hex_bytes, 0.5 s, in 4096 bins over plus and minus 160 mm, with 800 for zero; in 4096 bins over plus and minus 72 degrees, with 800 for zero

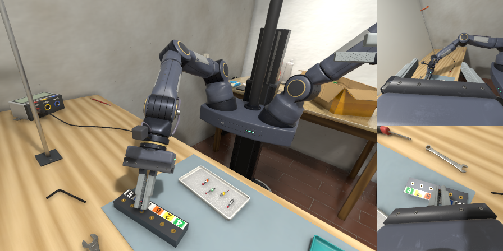R -81 357 313, -11 77 -63, -99 0 17, 6. L 338 16 421, -95 7 30, 30 32 90, 110. Camera 405, 3 45 89, 100 -7 0

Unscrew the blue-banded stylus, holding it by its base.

80A8247F5A3A80B54CF21800801801800800800000
